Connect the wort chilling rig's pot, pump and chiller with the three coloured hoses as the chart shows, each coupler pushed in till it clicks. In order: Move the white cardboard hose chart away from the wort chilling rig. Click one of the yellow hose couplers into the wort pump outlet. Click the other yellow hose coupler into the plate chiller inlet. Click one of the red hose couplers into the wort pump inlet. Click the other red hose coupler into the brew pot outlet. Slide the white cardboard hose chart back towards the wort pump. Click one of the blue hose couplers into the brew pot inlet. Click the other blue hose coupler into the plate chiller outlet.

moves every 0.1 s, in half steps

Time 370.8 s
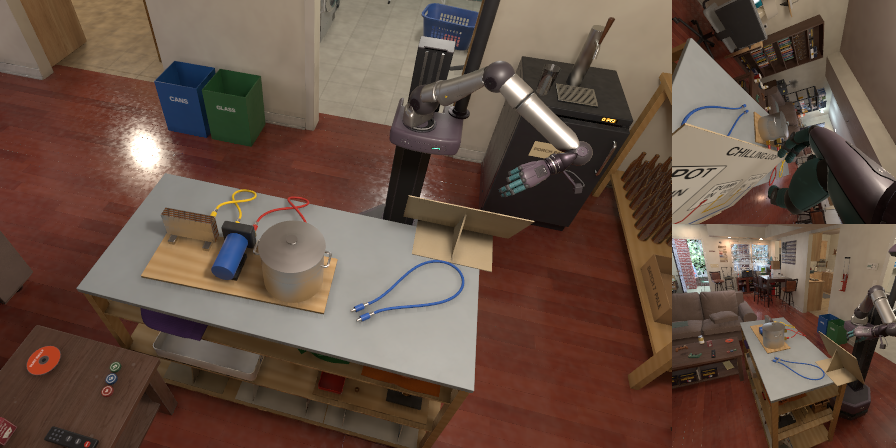C549 R654753512443578525431471434041t515519625i524574625m506575625r490540566l479539560e638688576

B492549499
B493545499
B493541500
B494537500
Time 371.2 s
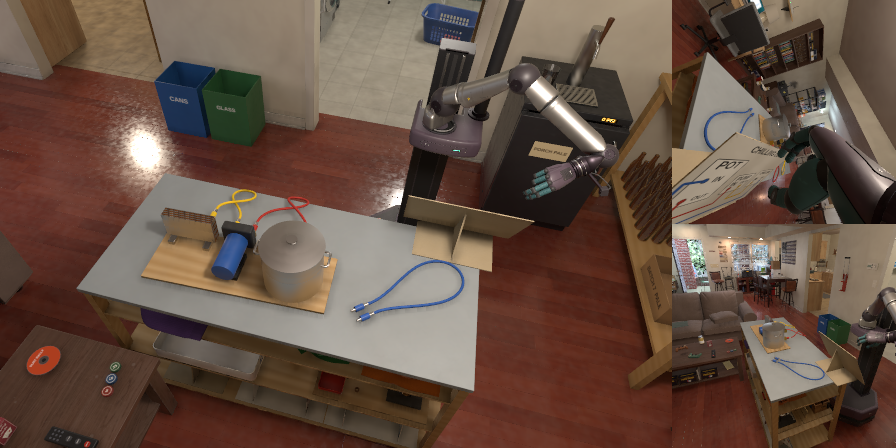C549 R673753510443578525431471434041t515519625i524574625m506575625r490540566l479539560e658688574

B495532499
B496527499
B497522500
B497517500
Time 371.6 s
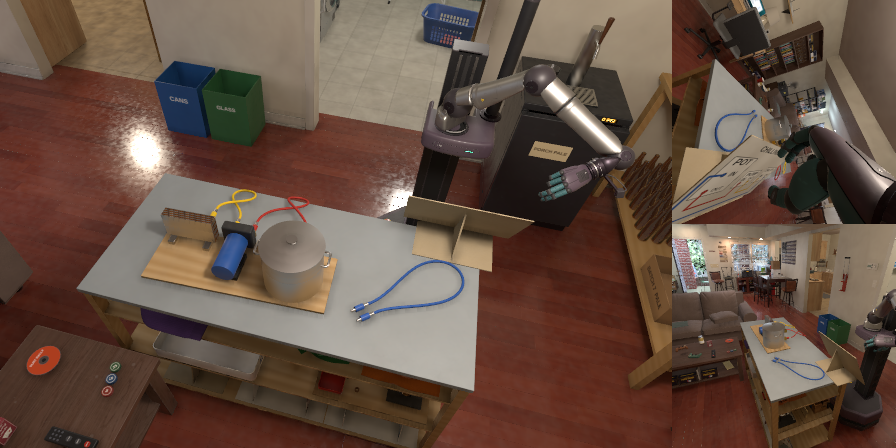C549 R684753509443578525431471434041t515519625i524574625m506575625r490540566l479539560e670688573

B498511500
B499506500
hold
hold
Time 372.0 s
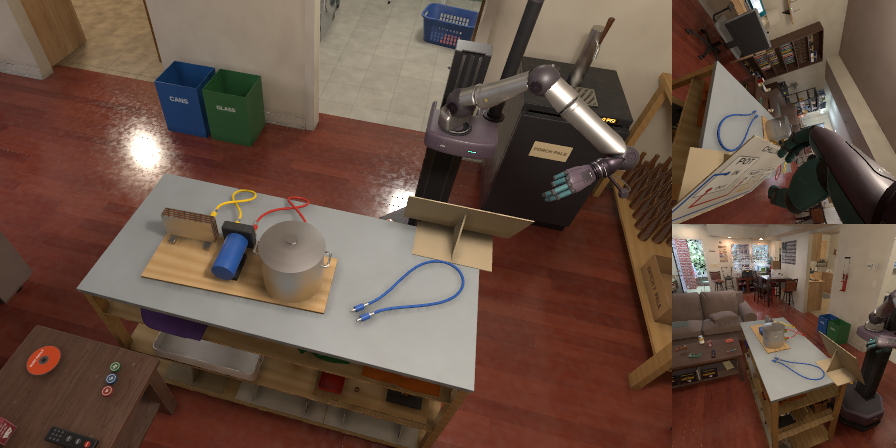C549 R687753509443578525430471434041t515519625i524574625m506575625r490540566l479539560e673688573

hold
hold
R501514504509494501500
R503532503520488501500
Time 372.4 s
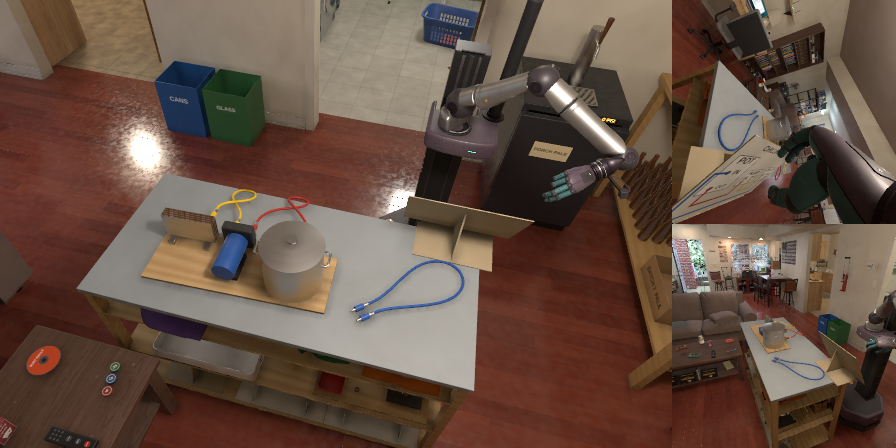C549 R687755509443577526432472432041t515519625i524574625m506575625r490540566l479539560e673688572

R504550505529480501500
R506560504535476501500
R509566505538474504500
R510568504540474503500
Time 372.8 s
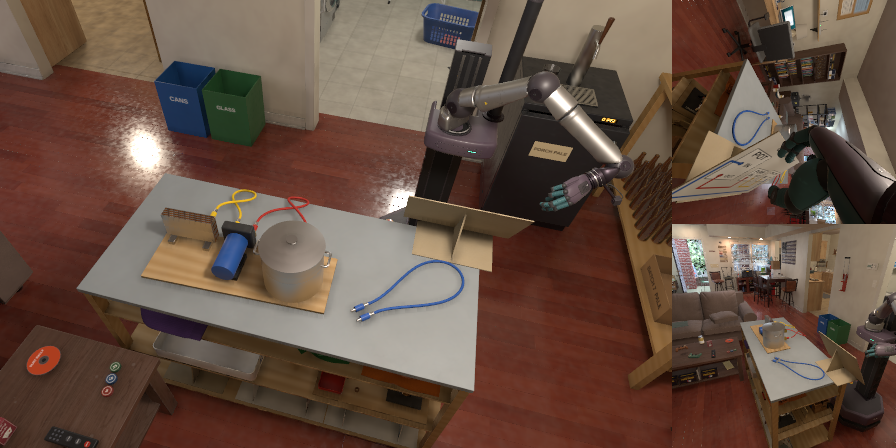C549 R688765509437570534442487420041t515519625i524574625m506575625r490540566l479539560e674692569

R510568504543474504500
R513568506543474504500
R513568506543476506500
R513568506542476507500
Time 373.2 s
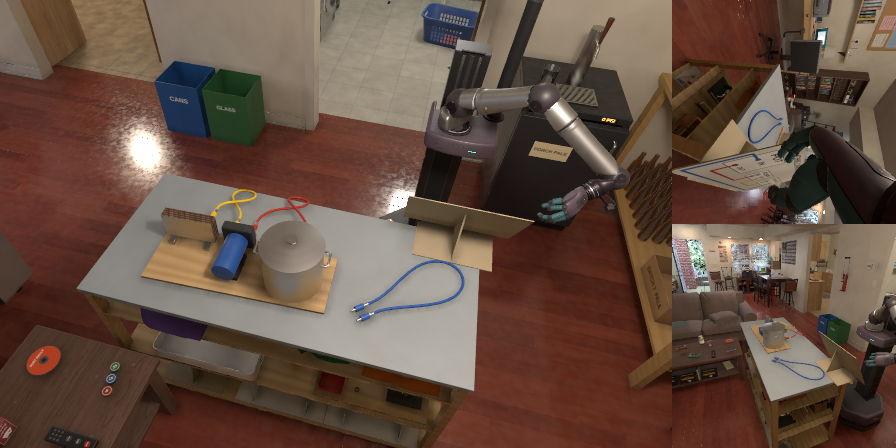C549 R690776510430559540454507411041t515519625i524574625m506575625r490540566l479539560e676699565

R513568506541476505500
R513568506541476505500e520554481
R514568507543476504500e521556483
R512570508543476506500
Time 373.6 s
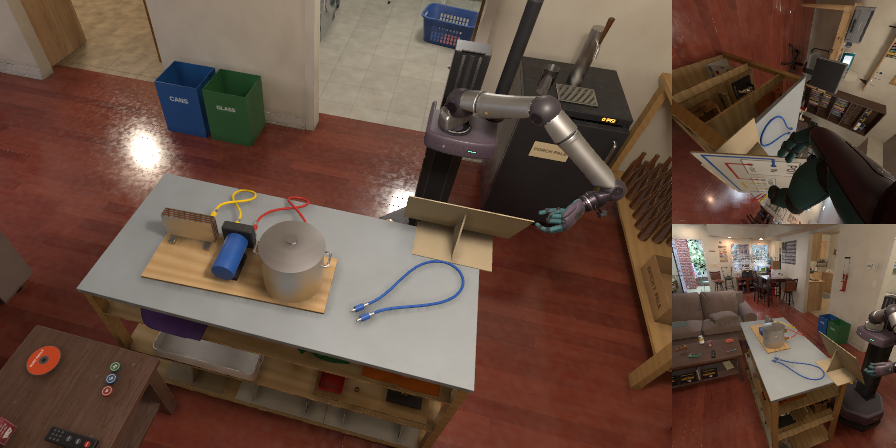C549 R692787510422546543466528410041t515519625i524574625m506575625r490540566l479539560e679708561

R510572509543476506500
R506578509541476505500
R493590514531480502500
R477600518522486502500
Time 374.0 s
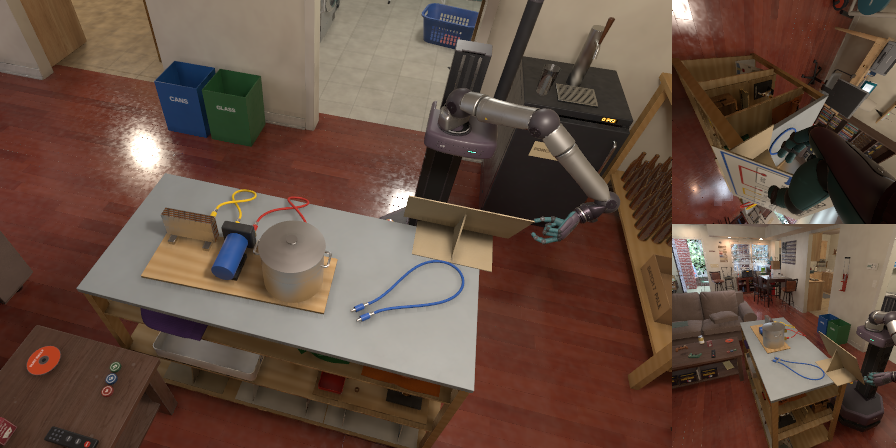C549 R693801512416534542477547415041t515519625i524574625m506575625r490540566l479539560e681718557

R471590520
R473570518
R481540512
hold
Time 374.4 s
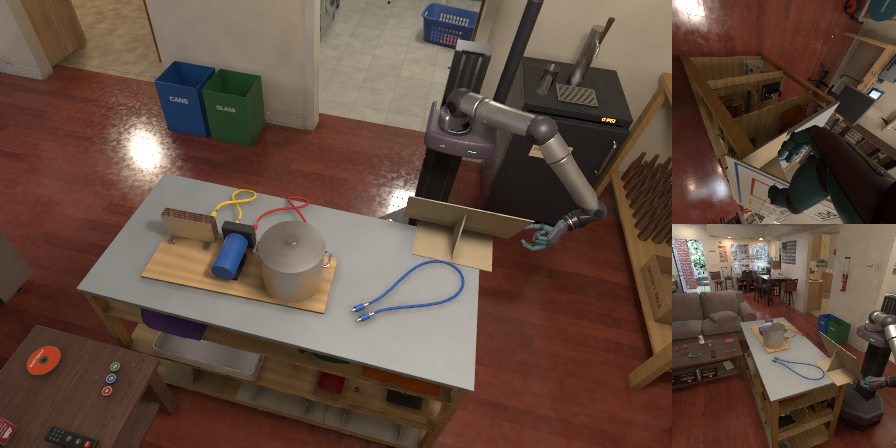C549 R689812514415532541478550416041t515519625i524574625m506575625r490540566l479539560e680724555

R495506504
hold
hold
hold
R482504509t500511500i500489500m500489500e498492501
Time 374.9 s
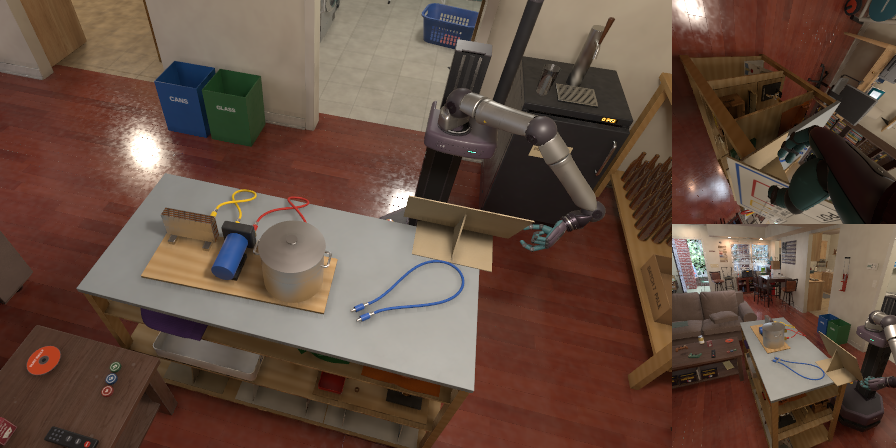C549 R689813514415533541478550416041t515519625i524574625m506575625r490540566l479539560e680724555

R468510517t501508499i500497500m500496499l500500499e494484500
R453516523t500505500i500497500m500496500l500501500
R450516525t500503500i500497500m500498500l500501500
R453516523t501512497i499493499m500493498r500501498l500500499
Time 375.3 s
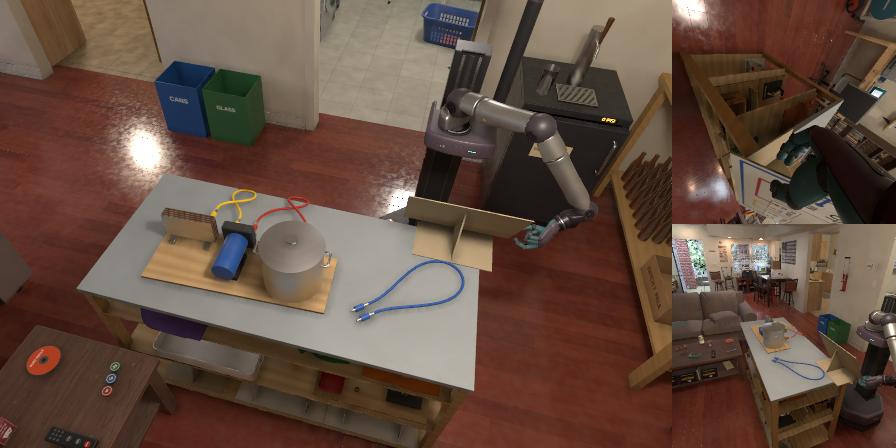C549 R683815517415533541478550416027t515527625i524569625m506569625r490540566l479539559e678720555

R463512519t500504500i500496500m500496500r500501500l500499500
R477508513502500499500t500506498i500498499m500497499
Rt501513496i499494498m500494498r500500498l500500498
Rt500502500i500499500m500499500r500499500l500501500
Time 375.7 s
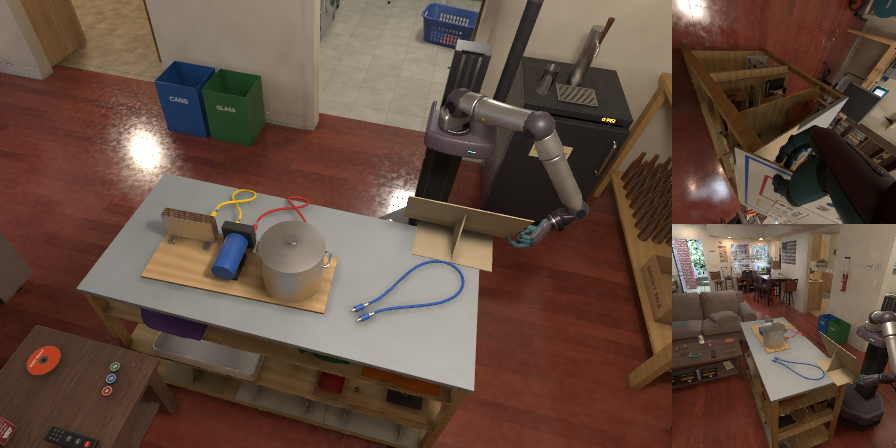C549 R678817519415532541479550416012t516536622i523563624m506563624r490541565l479539559e676719554

Rt501509497i499495499m500495498r500500498l500501499
Rt500495502i501503501m500502501r500500502l500500501
Rt499491502i501502501m500502501l500500501
R499498503498500501500t499491503i501500502m500499503
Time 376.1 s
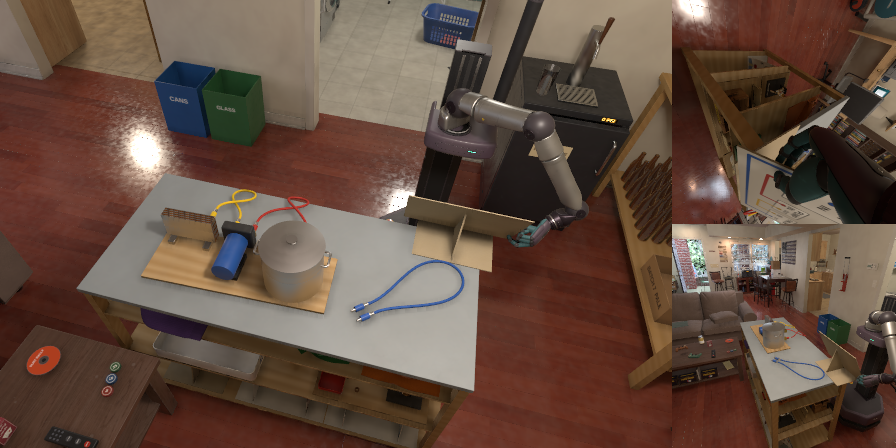C549 R678817519415532541479551416010t516537623i523562624m506561624r490540566l478539559e676719554

hold
Ri500495500m500496500
R498498501i500494499m500494499
Ri500494500m500494500
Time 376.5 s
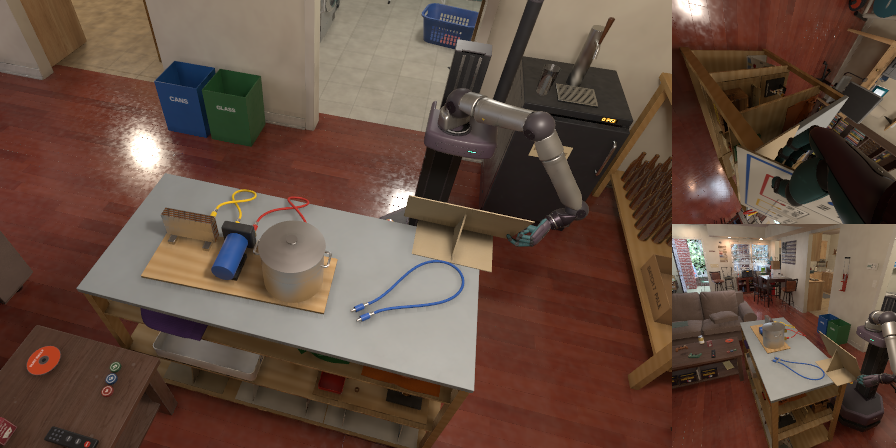C549 R678817519415532541478550416012t515531625i524558625m506558625r490540566l478539559e676719554

Ri500495500m500495500
Ri500495500m500495500
Rt500505499i499498499m500498499
Rt501515496i498494498m500494497r500500498l501500499
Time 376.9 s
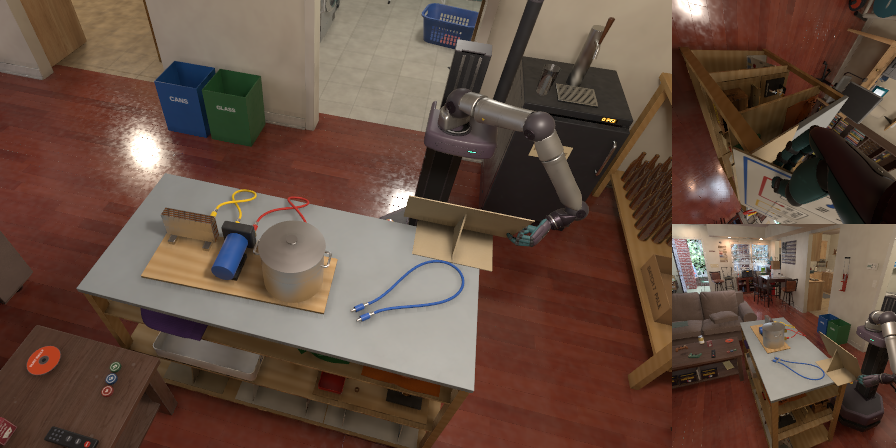C549 R678817519415532541478550416005t515532624i524552625m506552626r490540566l478539559e676719554

Rt503525491i497490496m499490494r500500497l501500497
Rt504529487i497487494m499486492
Ri497487494r500500497
Ri497486493m499486492r500500497l501500498
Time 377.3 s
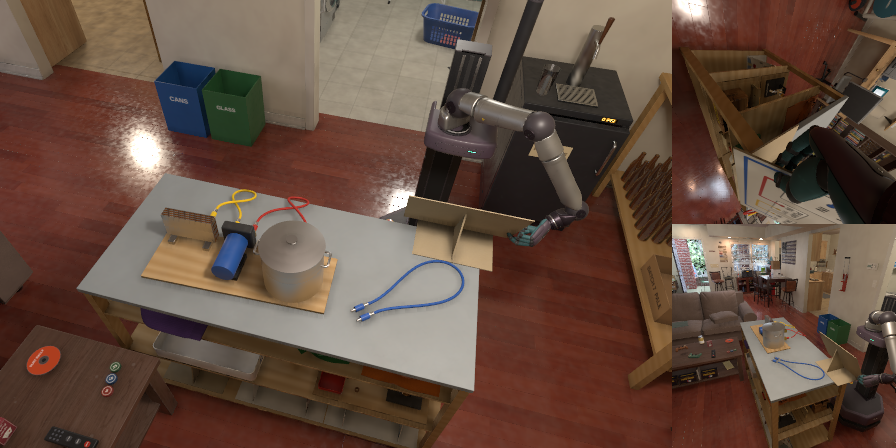C549 R678817519415532541478550416000t515538623i522551625m504551624r490540563l479539557e676719554

Rt504526488l501500498
Rr500500497l500500498
Rl500500498
Rr500500497l500500498
hold
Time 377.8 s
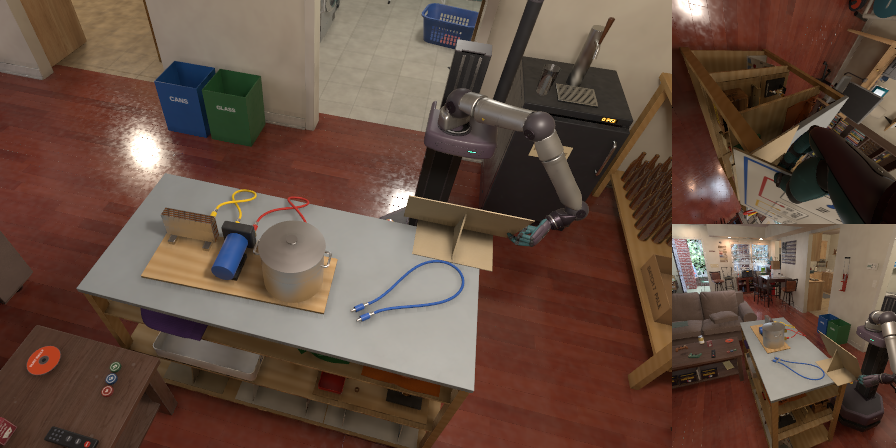C549 R678817519415532541478550416000t514538623i518550624m507550624r491540559l479540553e676719554

R497498503t503527488r499501498l500501498
R487498505
R476498510
R460498512r500501499l500501499
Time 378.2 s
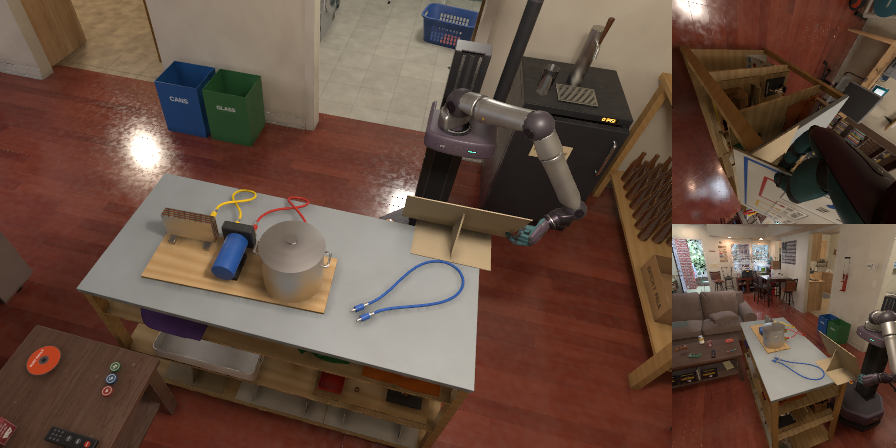C549 R676817520415532541478550416000t514538623i518550624m507550624r490541557l479541552e675718554

R446500515
R430498520
R417498523r500502499e469462498
R407498525
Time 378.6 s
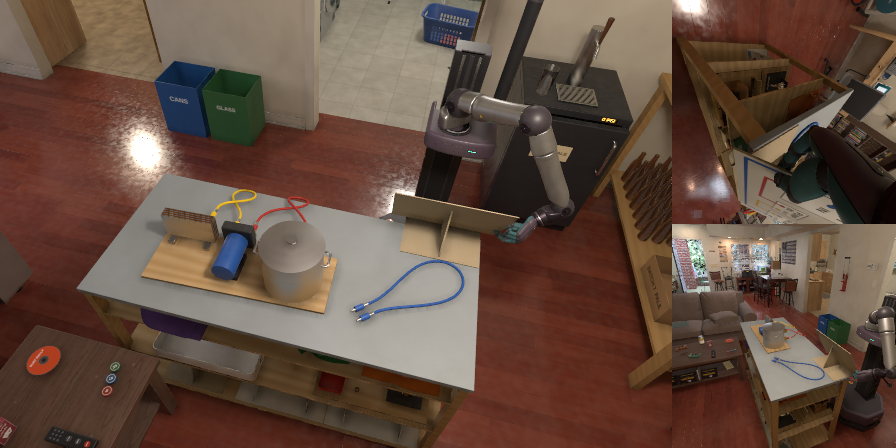C549 R664817523415532541479550416000t514538623i518550624m507550624r490542556l478541551e670713553

R401498527
R399498528
R399498528
R399498528
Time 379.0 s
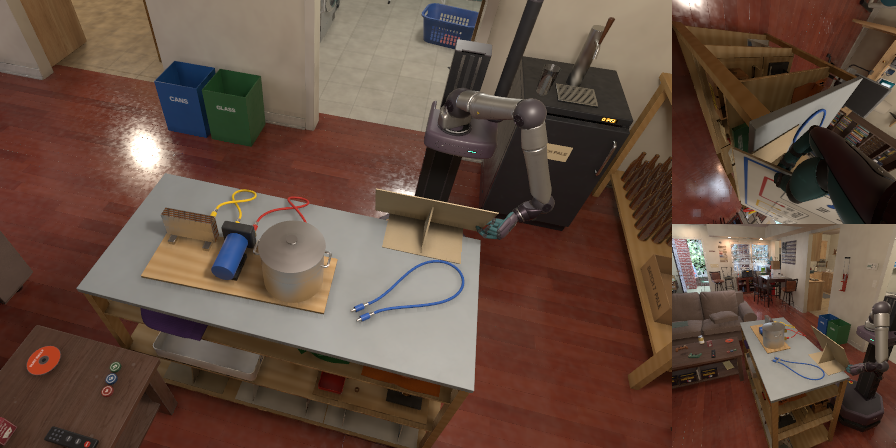C549 R647817527415532541478550416000t514538623i518550624m507550624r490543556l478541551e663706552

R398498526t502527487i502486493e464470502
R398498526
R398498526
R398498526
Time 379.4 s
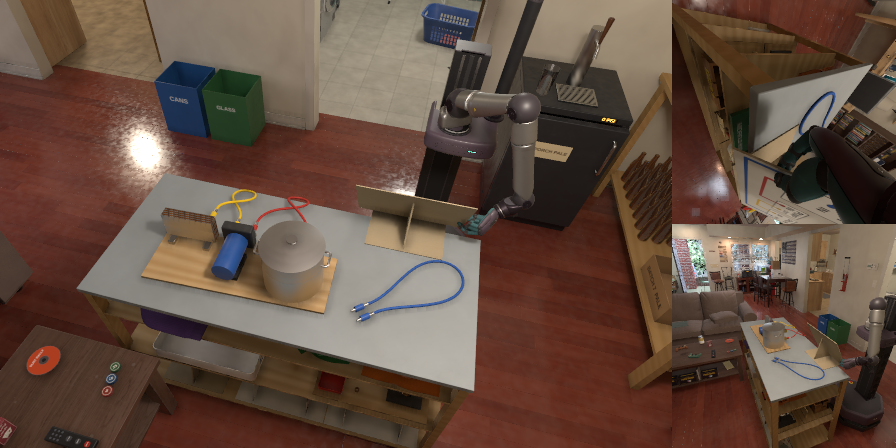C549 R631817532415532541478550416000t514538623i518550624m507550624r490543556l478541551e657701553

R398498526m498486492
R399498528
R398498526
R399500528m500487492e468486500
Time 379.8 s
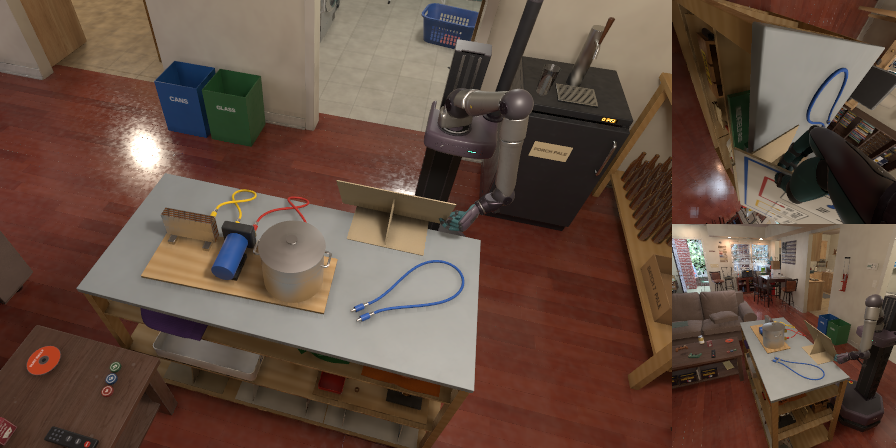C549 R614817536415532541478550416000t513538623i518550624m505550624r490543556l478541551e650698552

R398498526
R398498526
R402498525t502526488m501488493
R410500523
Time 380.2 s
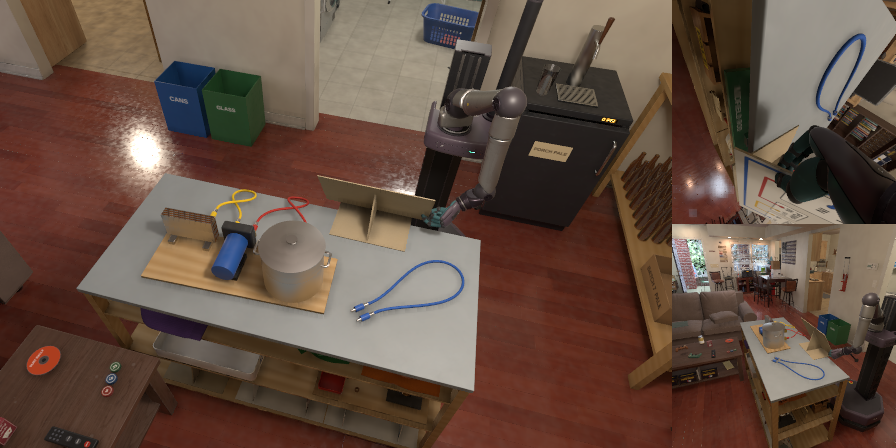C549 R597817540415532541478550416000t513538623i518550624m504550624r490543556l478541551e644696552

R420498521
R436498517
R450498516
R470498510
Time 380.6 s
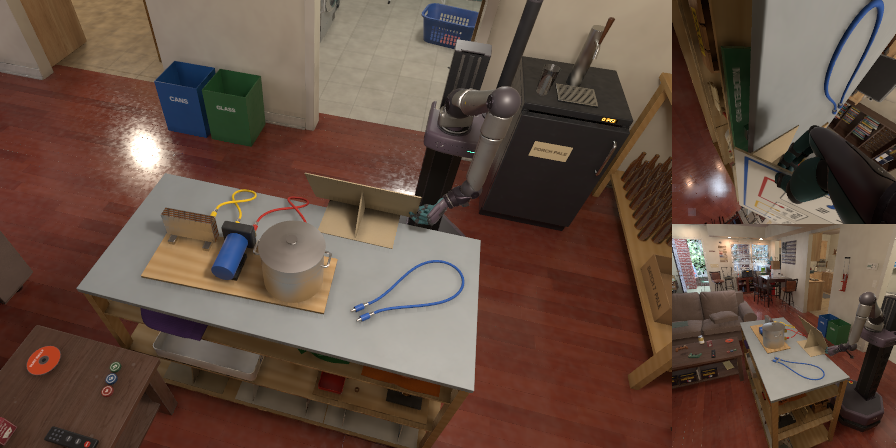C549 R586817543415532541478550416000t513538623i518550624m504550624r490543556l478541551e639696552

R483500507
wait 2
R499498503
Rt501526488
R494498502
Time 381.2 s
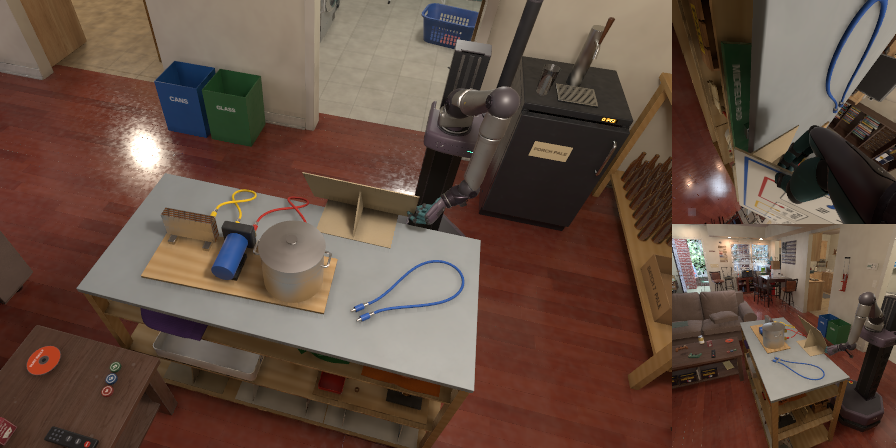C549 R585817543415532541478550416000t513538623i518550624m504550624r490543556l478541551e638696552

R484498504
R469498508
R453500512
R443500514
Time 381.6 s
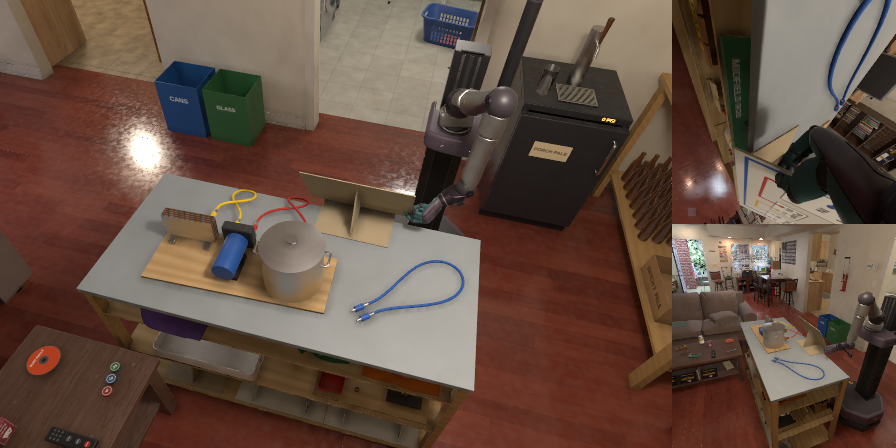C549 R581817544415532541478550416000t513538623i518550624m504550624r490543556l478541551e636696551

R437500515
R433498516
R431498515
R431498515
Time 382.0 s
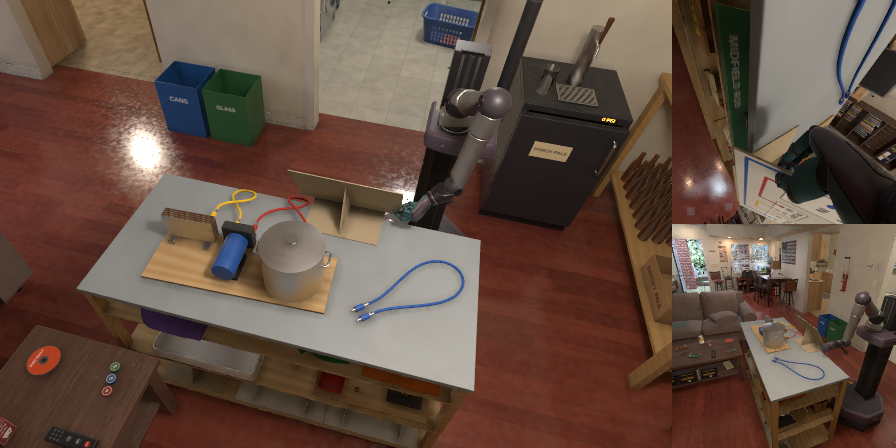C549 R571817546415532541478550416000t513538623i518550624m504550624r490543556l478541551e631696551

R431500515t500526488
R430500513
R428498514
R430498513
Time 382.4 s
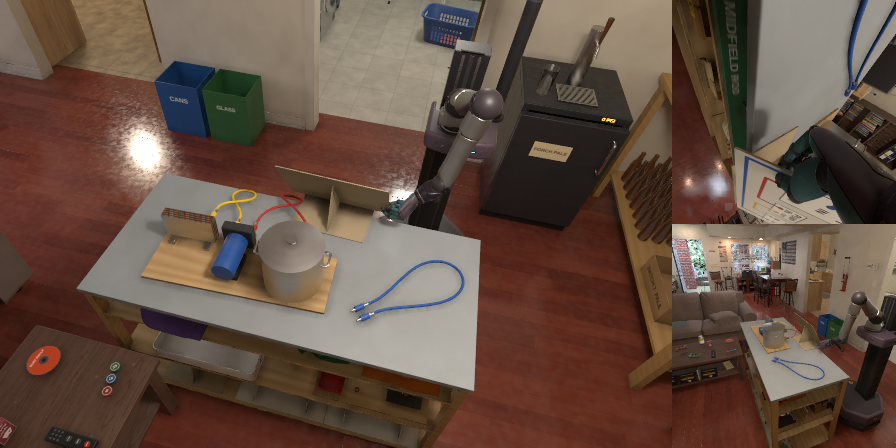C549 R559817548415532541478550416000t513538623i518550624m504550624r490543556l478541551e624697550

R431498515
R431498517
R431498517
R431500517
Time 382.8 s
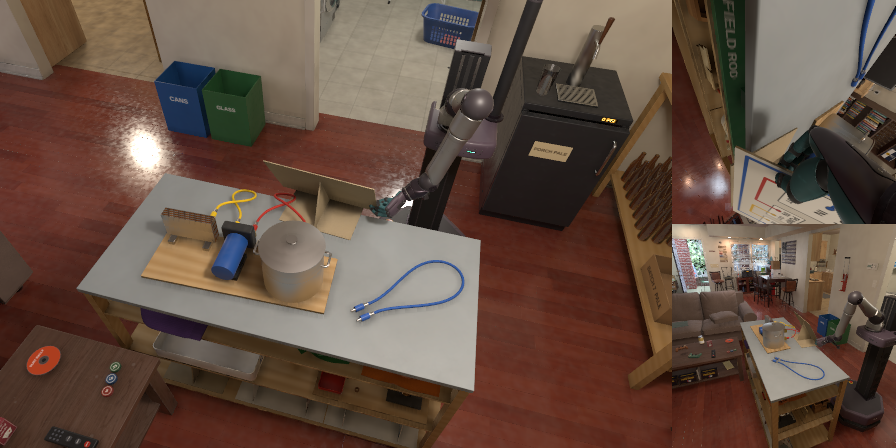C549 R547817551415532541478550416000t513538623i518550624m504550624r490543556l478541551e617698551

R436500517
R442500517
R451498513
R465498510t499525488i501485493
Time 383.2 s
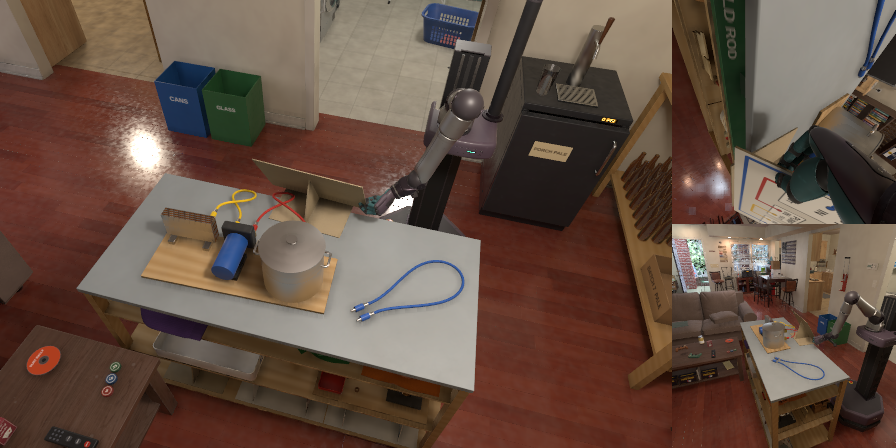C549 R537817553415532541478550416000t513538623i518550624m504550624r490543556l478541551e611699552

hold
Ri500487494
Rt499526488i498493497
hold
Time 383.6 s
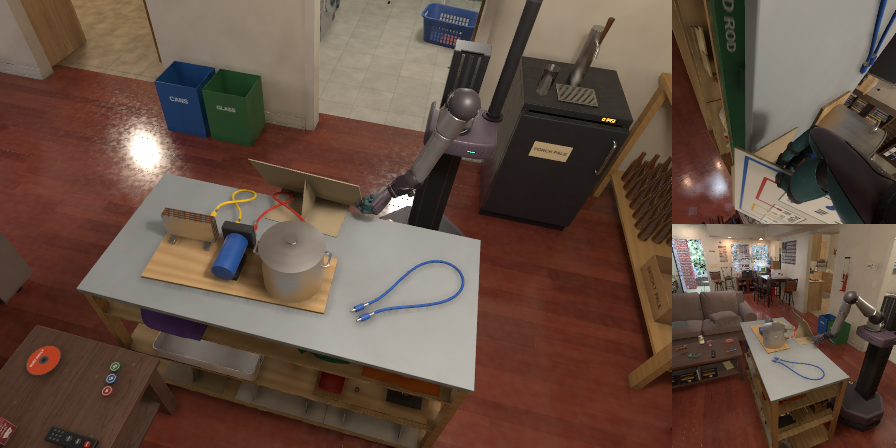C549 R535817554415532541478550416000t512538623i521551625m504551625r490543556l478541551e609699552

Ri500488494
R499498503t500525489i499489495
R489498505i498491497
R477500507500498500500t500525488i497494498
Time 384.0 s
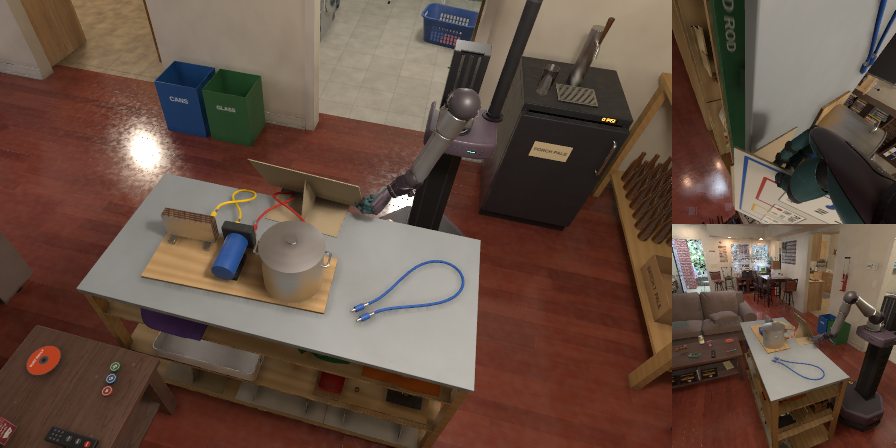C549 R535817554415532541478550416000t513539623i525551625m504551625r490543556l478541551e609699552

R461500511
R450500514i497491496
R444498516499498498500
R440498518e447502519
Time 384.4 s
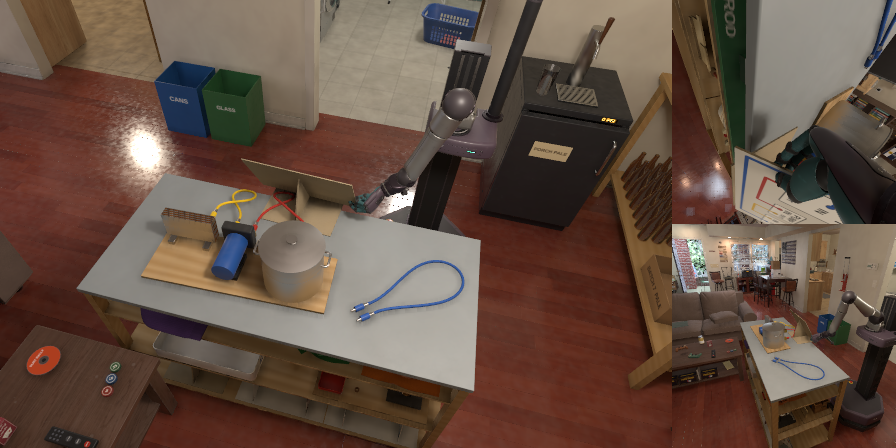C549 R527817555414533540479550416000t513539623i524551625m504551625r490543556l478541551e603700554

R438498518498496501500
R436498517t501524489i497490496
R438500517500496500500
R440498516
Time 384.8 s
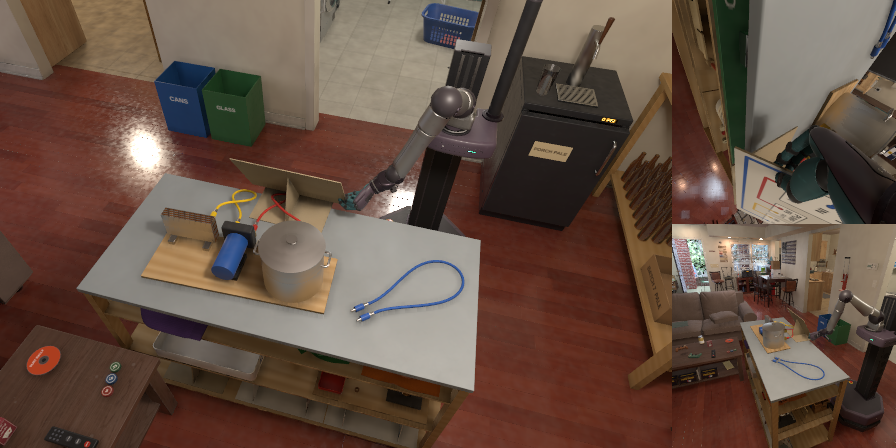C549 R517817558414533539481549415000t513539623i524551625m504551625r490543556l478541551e595701557

R450498514500498500500i497489495
R460498512
R475498508
hold
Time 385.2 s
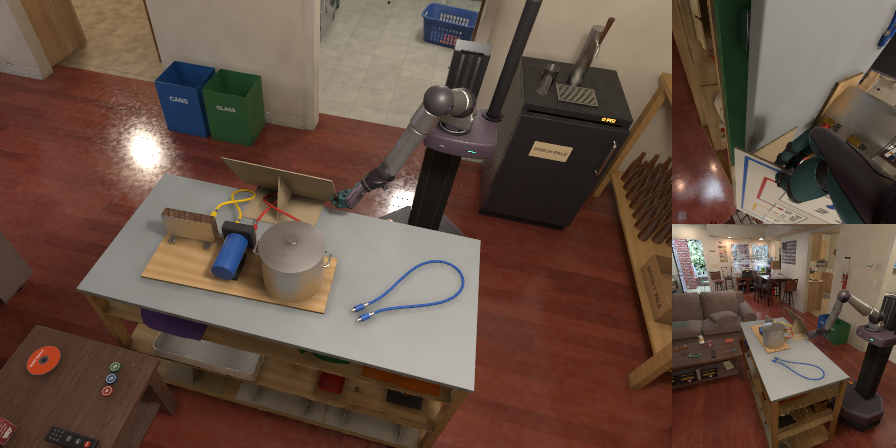C549 R510817560414533538481549415000t513539623i523551625m504551625r490543556l478541551e590702559

hold
hold
R489500505
R479500506t502524489i497488494
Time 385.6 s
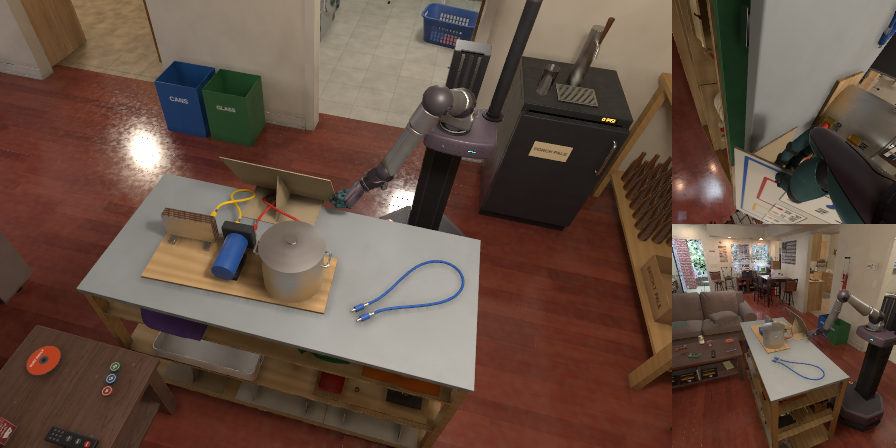C549 R508817560413533538481549415000t513539623i523551625m504551625r490543556l478541551e589702560

R470500510
R465498510
R463498511
R463498511e473504518
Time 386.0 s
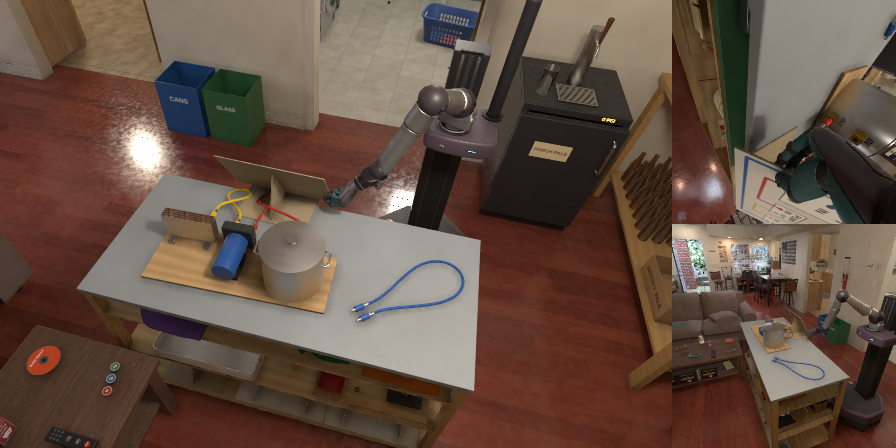C549 R503817562413533538481549415000t513539623i523551625m504551625r490543556l478541551e586703561

R467498509
R473498509
R483498507
hold
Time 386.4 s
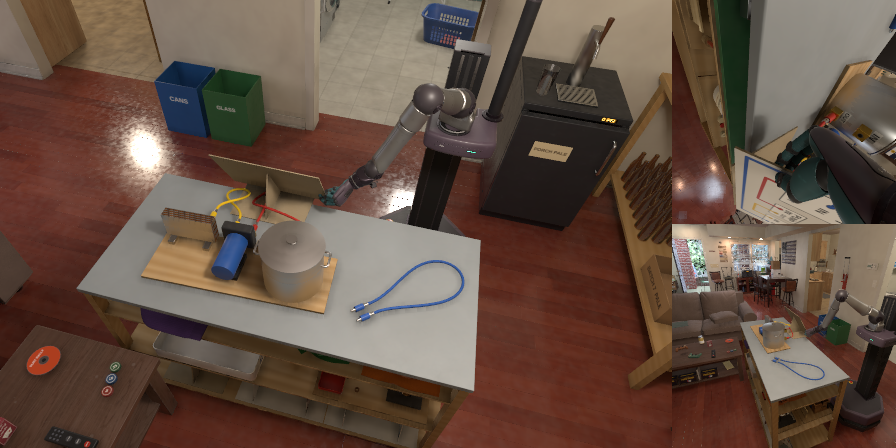C549 R498817563413533538481549415000t513539623i523551625m504551625r490543556l478541551e582703564

hold
hold
Rt502519493i498490496m501489494
Rt501506498i499497499m501496498
Rt500499500i500501500m500501500
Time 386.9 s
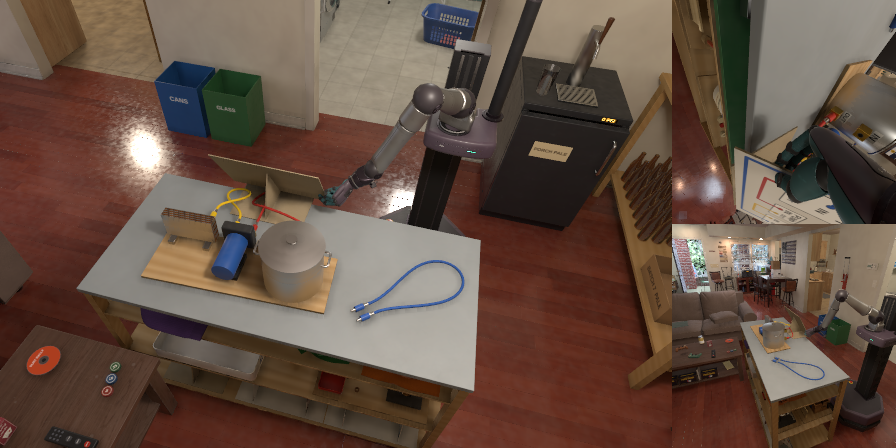C549 R498817563413533538481549415000t513538623i523551625m505551625r490543556l478541551e582703564

Rt500497500i500503500m499503500
Rt499496500i500505500m499505500
Rt500485500i501517500m499518500r500498504l500500503
Rt501487500i500516500m501516500l500499503
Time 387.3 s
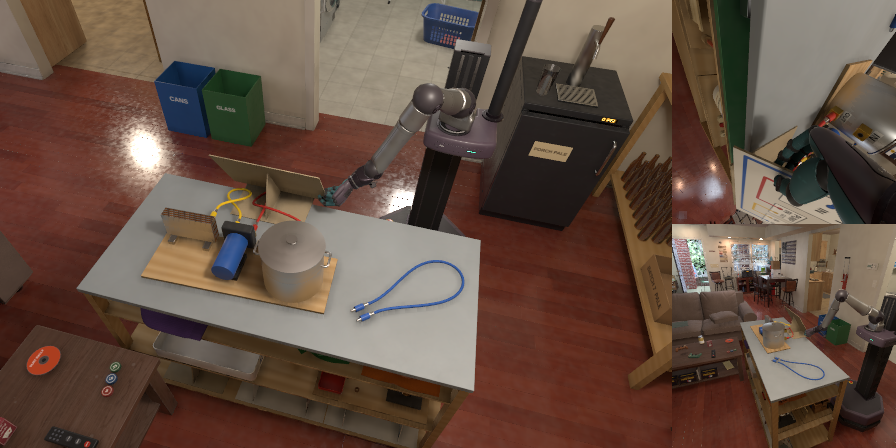C549 R498817563413533538481549415011t513532624i523558625m504558625r490543556l478541551e582703564

Rt502492500m502511500r500498507l501498506
Ri500504500r500500504l500499504
Rt501501501r500500504l500500503
Rl500500502
